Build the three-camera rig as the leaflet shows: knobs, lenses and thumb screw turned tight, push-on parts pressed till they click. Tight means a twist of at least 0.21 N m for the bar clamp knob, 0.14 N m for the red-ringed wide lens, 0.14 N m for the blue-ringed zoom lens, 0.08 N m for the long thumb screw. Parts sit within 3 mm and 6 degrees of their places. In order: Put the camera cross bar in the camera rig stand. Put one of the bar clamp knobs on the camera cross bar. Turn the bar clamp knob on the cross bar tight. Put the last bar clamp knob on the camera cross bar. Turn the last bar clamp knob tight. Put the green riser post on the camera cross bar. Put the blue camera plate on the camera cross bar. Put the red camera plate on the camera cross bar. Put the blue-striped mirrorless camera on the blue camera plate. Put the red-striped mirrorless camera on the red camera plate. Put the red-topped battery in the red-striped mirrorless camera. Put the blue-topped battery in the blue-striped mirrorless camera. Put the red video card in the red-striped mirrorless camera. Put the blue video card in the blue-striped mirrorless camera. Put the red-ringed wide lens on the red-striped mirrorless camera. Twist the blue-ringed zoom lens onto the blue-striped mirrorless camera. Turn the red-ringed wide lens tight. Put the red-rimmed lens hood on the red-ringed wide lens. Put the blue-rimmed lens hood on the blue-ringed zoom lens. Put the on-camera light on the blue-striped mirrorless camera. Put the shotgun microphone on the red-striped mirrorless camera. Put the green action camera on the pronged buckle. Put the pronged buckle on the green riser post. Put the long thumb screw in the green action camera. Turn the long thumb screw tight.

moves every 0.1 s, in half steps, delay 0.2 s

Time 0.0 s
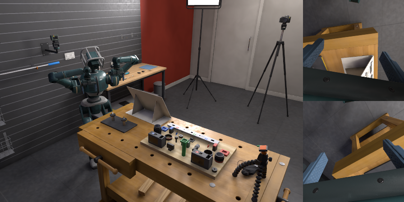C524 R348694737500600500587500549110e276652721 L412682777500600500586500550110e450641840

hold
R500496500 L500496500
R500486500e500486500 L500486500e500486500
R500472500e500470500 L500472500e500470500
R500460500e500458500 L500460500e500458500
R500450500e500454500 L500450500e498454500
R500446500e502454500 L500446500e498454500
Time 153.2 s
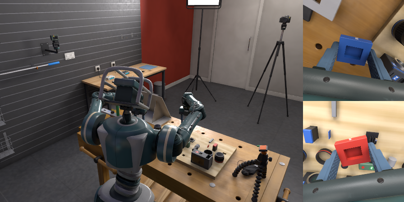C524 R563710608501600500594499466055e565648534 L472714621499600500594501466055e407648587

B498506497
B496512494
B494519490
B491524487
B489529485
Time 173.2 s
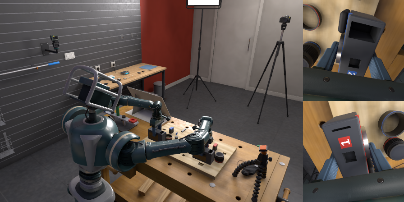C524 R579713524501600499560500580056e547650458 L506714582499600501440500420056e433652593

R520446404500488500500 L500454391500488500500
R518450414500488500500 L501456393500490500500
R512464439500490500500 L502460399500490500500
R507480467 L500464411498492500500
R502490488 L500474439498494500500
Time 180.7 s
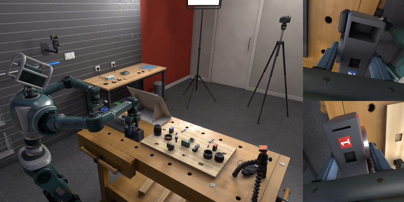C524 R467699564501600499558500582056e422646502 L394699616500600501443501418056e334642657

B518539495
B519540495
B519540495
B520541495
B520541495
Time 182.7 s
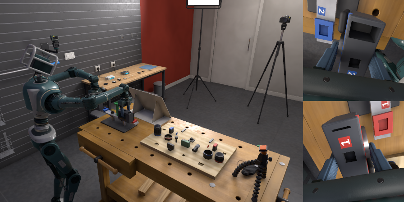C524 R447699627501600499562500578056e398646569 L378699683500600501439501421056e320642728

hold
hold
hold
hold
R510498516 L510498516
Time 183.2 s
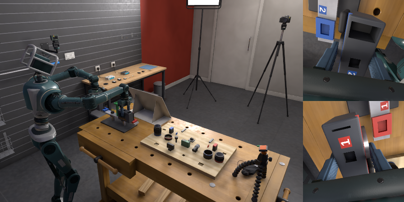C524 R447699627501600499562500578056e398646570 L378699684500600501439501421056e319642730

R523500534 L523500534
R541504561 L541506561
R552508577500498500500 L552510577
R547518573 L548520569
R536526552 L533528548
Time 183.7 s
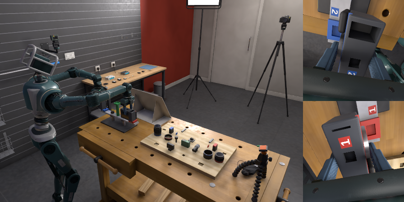C524 R453700636501600499562500578056e401646579 L383700693499600501439500421056e319643730

R518524525 L517524523
R507516509 L505514507
L498504498
hold
hold
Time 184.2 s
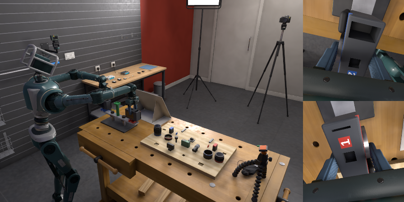C524 R459706645501600499562500579056e404648594 L389706702499600501439500421056e321648730

hold
hold
R498496498
L500496498
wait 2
L498496500
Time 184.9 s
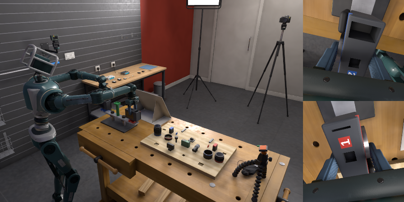C524 R459706645501600499562500579056e404648594 L389706701500600501439501421056e321648730

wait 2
R498500500 L498498500
R498502498 L498502500500498498500
R498508498 L498510500
R500512500 L500514500
R500512500 L500510500
R500506500 L500506500
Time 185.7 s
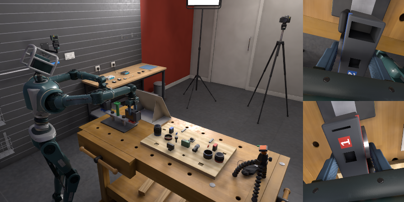C524 R459707645501600499562500579056e404649594 L389707701500600501439501420056e321648730

hold
hold
R498510500 L498510500
R498518500 L498518500
R498526500 L500526500
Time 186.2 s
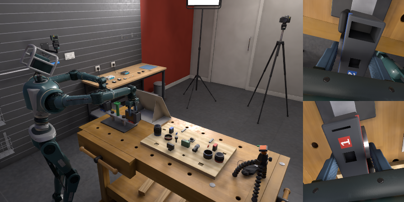C524 R459708645501600499562500579056e404650594 L389709701500600501439501420056e321649730

R500534500 L500534500
R500536500 L500534500
R500532500 L500530500
R500518500500498502500 L498518500
R500504500 L498502500
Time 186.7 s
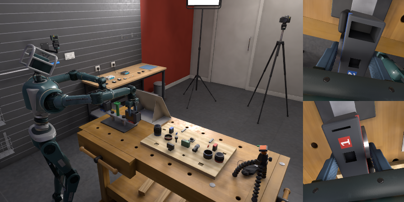C524 R459709645502600499562499579056e404650595 L389709701501600501440501420056e321650730

R498496500 L498494500
R498490500 L498488500
R498488500
hold
hold
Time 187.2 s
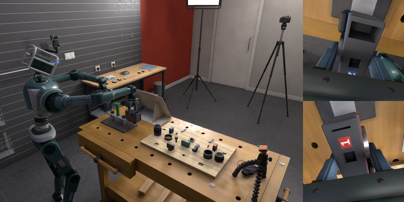C524 R459709645502600499562500579056e404650594 L389709701501600501439501420056e321650730

R498490500500498500514 L498490500502500500514
hold
hold
hold
R500498500 L500496500
R498480500 L498478500
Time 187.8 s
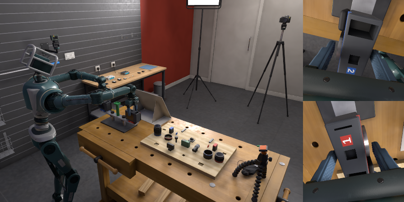C524 R459707645502600500561499579070e404649594 L389707701501600502440502420070e321649730

R498452500 L498456502500500500467
R500428500 L497436508500498500500
R494420509502506500467e494460509 L490436527498492498500
R482430523502514500500 L475454555499482494500
R464450549506524499500 L462478581500472490500
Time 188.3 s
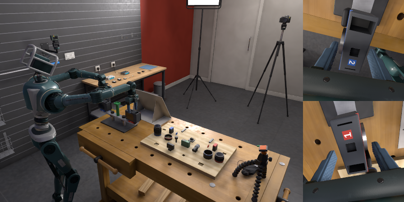C524 R459698645502600499561499579070e404646594 L389699702500600502440502420055e320645730

R447476574510536500500 L456492596500468490500
R437494589512546500500 L455500604500466490500
R432500594514548500500 L455500604500464488500
R430500596514550500500 L452500606500464488500
R430500596514550500500 L450500605498464488500
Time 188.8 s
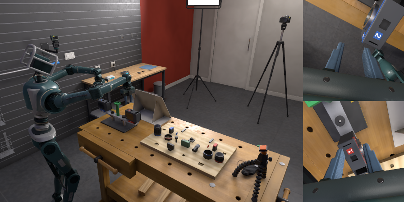C524 R449688659503600506579494561037e403640596 L379693722508600502460505408037e305641746

R432500594514550500500e496486536 L453500604498464488500
R434500595514550500500e495484542 L452500606500464488500e419502537
R434500595514550500500e492484547 L452500606500464488500e422500532
R434500593514548500500 L453498604500464488500
R434500593514548500500 L453500604500464488500
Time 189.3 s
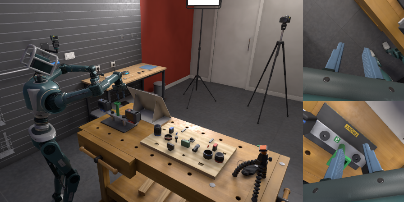C524 R431688684508598516597489520037e402637604 L366693749519598506493508401037e283642760

R432498594514550500500 L452500608500464488500
R432500594514550500500 L452500608500464488500
R434500593514550500500 L452500606500464488500
R434500593514550500500 L452500606500464488500
R434498593514550500500 L450500605500466488500
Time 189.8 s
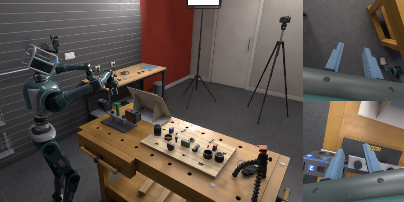C524 R413688708517596523596489475037e398634621 L353693776527595513526506404037e264645765

R432498592514550500500e447486591 L453502604500466488500
R432498592514550498500 L454508598500466490500
R437506585514546498500 L465528577501474492500
R445520576512540500500 L478558547501484494500
R463544553508530499500 L491584521e493526503
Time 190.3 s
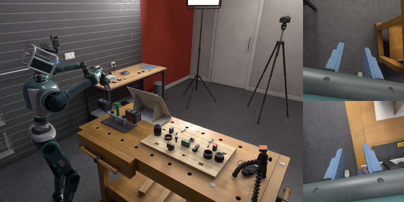C524 R396687732527593524576495435037e385631644 L340693802531592522555502416037e253649766

R481574527504516499500 L497598508e498526502
R494590509 L500592500
R500590500 L502576498
R500568500 L502548498
R500540500 L500522500
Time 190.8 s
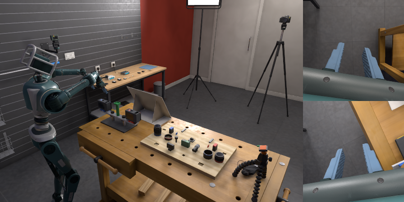C524 R387701743533591523560499420037e376639657 L337713809532592524560500420037e251655767

R500516500
hold
hold
hold
hold
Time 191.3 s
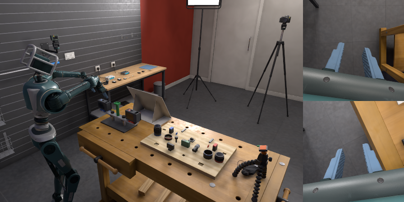C524 R387711743533591524560499420037e377644658 L337720809532592525560500420037e252658767

hold
hold
R502500500 L502500500
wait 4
B501502499
B502506498
B504512496
L500502502500498500500 B506517495
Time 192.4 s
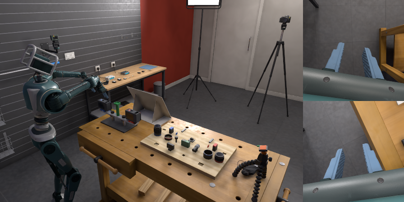C524 R387711743533591524560499420037e377644658 L337720809532592525560501420037e252658767

B508522493
B509526492
B511529491
B512532490
B513535489
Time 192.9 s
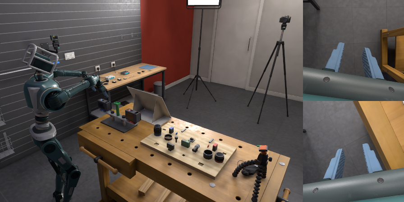C524 R386711751534591523558499419037e374644666 L338720817532592524559501419037e252658777

B513536488
B514538488
B514539488
B514539488
B514538487
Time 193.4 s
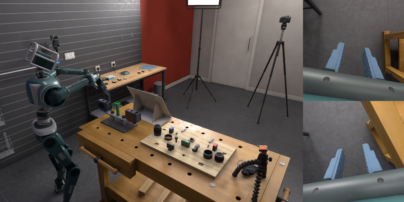C524 R385711765535591522555499416037e369644680 L339720833533592523556501417037e251658796

B514537488
L500500500 B513534489
B512533490
B510529491
B509526492
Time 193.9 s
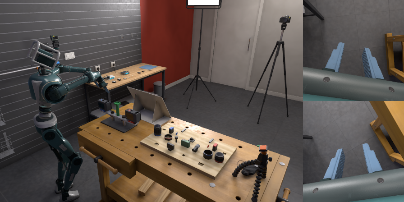C524 R384711780535591520551499414037e364644696 L341720850534592522552501415037e252658817

B508521493
B506517494
B504512496
B502508498
hold
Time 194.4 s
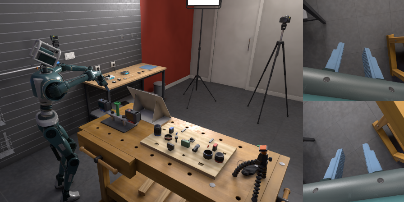C524 R384711790536591519549499413037e362644707 L343720861535592520550501413037e253658831

hold
hold
hold
B502502498
B504505496
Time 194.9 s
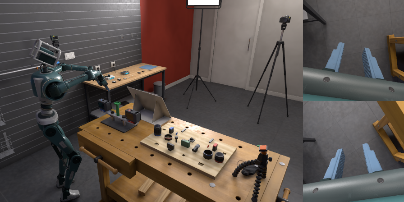C524 R383711791536591519549499413037e361644708 L343720863535592520550501413037e253658833

B507508493
B510510491
B513512489
B516515486
B518517484
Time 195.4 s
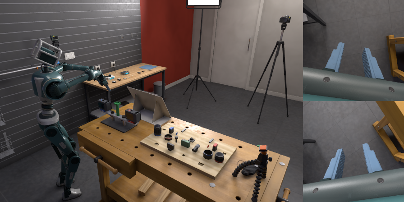C524 R386711793536591518547499412037e362644710 L346720865535591520548501412037e256658837

B520520481
B522522479
B525524477
B528526475
B530528473
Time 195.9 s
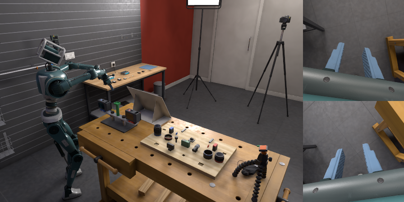C524 R395711798538591516542499409037e366644717 L360720873536592518543501410037e268658850

B532530471
B533532470
B535533468
B536534467
B539536465
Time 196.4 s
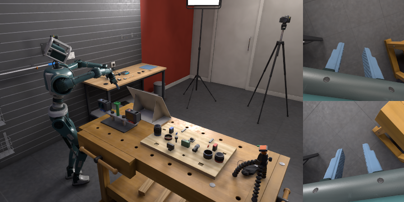C524 R410711805539591512532499405037e374644728 L383720883538592514533501406037e289658870

B540538464
B541538463
B541539463
B542539462
B543540461
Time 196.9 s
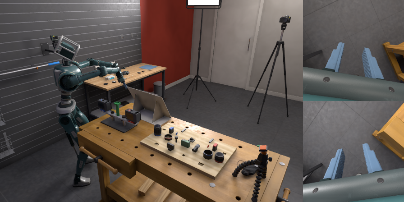C524 R433711813540591507519499402037e387644742 L417720894539592508520501402037e325658895

B543540461
B544541461
B543540461
B543539462
B543540461
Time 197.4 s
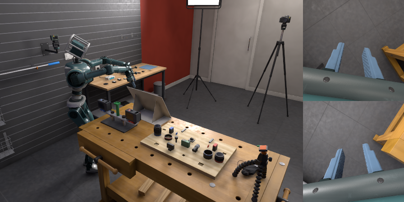C524 R455711817541591501506499400037e399644752 L449720899540592503507501400037e355658911

B542539462
B541539462
B540538464
B539537465
B538535466
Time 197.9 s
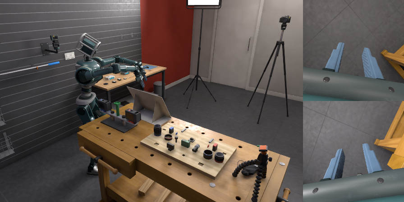C524 R478711818540591496492499400037e414644761 L484720900540592498493501400037e392658925

B536534467
B535533468
B533531470
B531529472
B528527474
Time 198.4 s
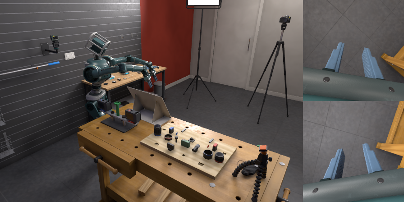C524 R499711816540591491480499402037e428644768 L515720897540592493481501402037e427658933

B527526475
B524523478
B522521480
B519519482
B517517485
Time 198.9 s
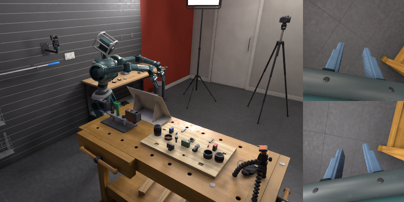C524 R515711813539591487471499404037e439644771 L538720892539592489472501404037e454658936

B514514488
B511511490
B508508491
B506505494
B504503497
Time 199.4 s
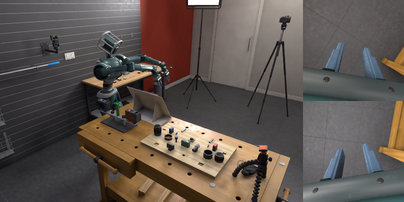C524 R524711811538591485466499406037e447644773 L552720888538592487467501406037e471658937

hold
hold
hold
hold
hold
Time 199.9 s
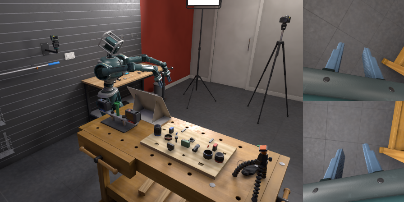C524 R525711810538591485465499406037e448644773 L554720888538592487466501406037e473658937

hold
B501501499
B502502498
B503504496
B504505494
B505507492
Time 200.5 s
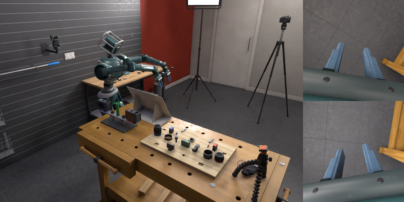C524 R526711810538591485465499407037e448644773 L554720887538592487466501406037e473658937

B507509490
B508510489
B509512487
B510513485
B512515483
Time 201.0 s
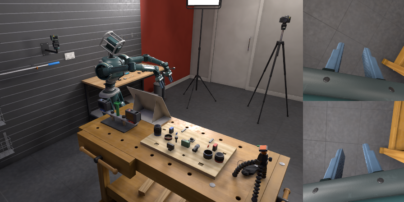C524 R529711808537591483462499408037e450644774 L560720885538592486463501407037e480658937

B513516482
B514517481
B515519479
B517521477
B518522475
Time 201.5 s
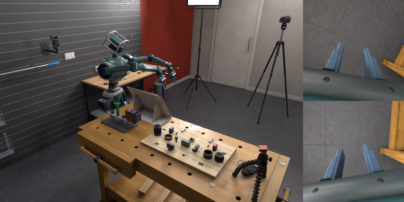C524 R535711804536591481456499410037e454644775 L570720879537592483457501410037e494658935

B519523474
B519524472
B520525471
B522527470
B523528469
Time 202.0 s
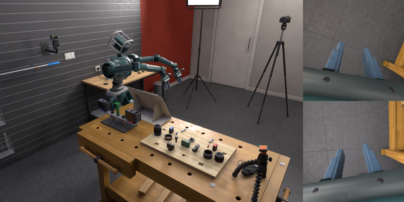C524 R544711798534591478448499415037e460644776 L586720869535592480449501414037e515658932

B524529467
B525530466
B526531465
B526532463
B527533462
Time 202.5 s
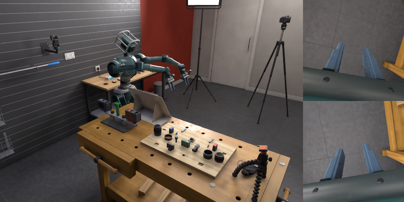C524 R554711789532591474439499421037e469644777 L604720854532592476439501420037e541658925

B528534461
B530535460
B530536459
B530536458
B531537457
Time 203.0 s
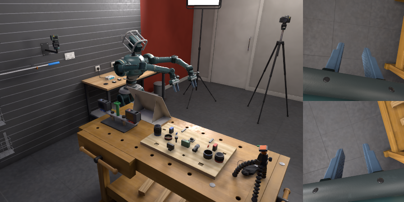C524 R564711776528591470428499430037e478644776 L623720834529592472429501430037e571658913

B532538456
B532539457
B533539456
B534540454
B534540453
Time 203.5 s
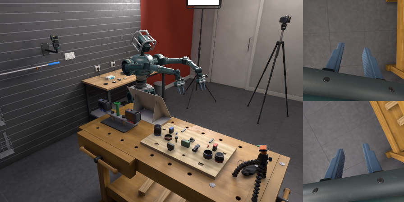C524 R574711760523591466418499442037e489644774 L641720808524592468419501441037e602658895

B534541453
B534540454
B535541453
B535541452
B534541453
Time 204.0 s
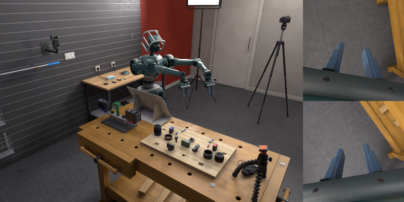C524 R582711742517591463410499457037e500644769 L656720778518592464410501456037e631658870

B535542452
B535542452
B535542452
B535541453
B535541453
